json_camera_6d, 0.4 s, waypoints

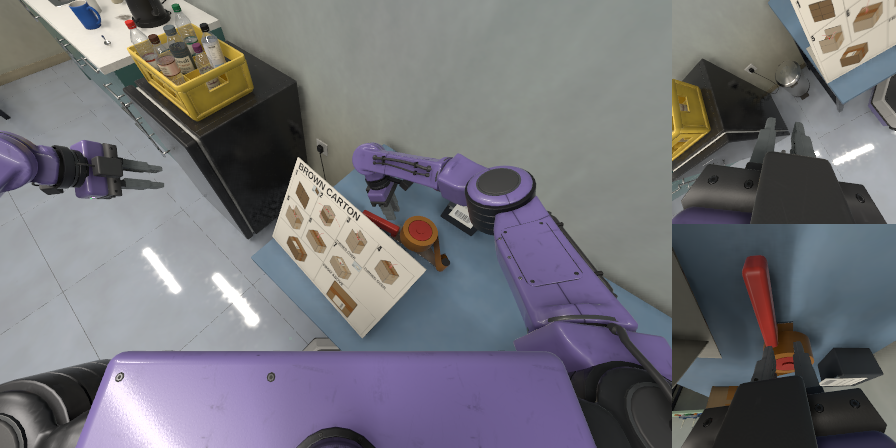R 178 -37 797, 43 65 63, 43 -76 48, 26. L -394 -101 550, 42 -5 91, 12 99 0, 24. Base. Head 0 60. Camera 757, 0 -50 -87
{"right": {"position": [0.178, -0.037, 0.797], "rotation": [-0.793, -0.067, 0.605, 0.433, -0.760, 0.484], "gripper": 0.026}, "left": {"position": [-0.394, -0.101, 0.550], "rotation": [0.901, -0.104, -0.421, 0.116, 0.993, 0.003], "gripper": 0.024}, "base": [0.000, 0.000, 0.000], "head": [0.000, 1.050]}

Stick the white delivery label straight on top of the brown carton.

{"right": {"position": [0.269, -0.064, 0.774], "rotation": [-0.745, 0.455, 0.487, 0.050, -0.691, 0.721], "gripper": 0.026}, "left": {"position": [-0.393, -0.101, 0.550], "rotation": [0.901, -0.104, -0.420, 0.116, 0.993, 0.002], "gripper": 0.024}, "base": [0.000, 0.000, 0.000], "head": [0.000, 1.050]}
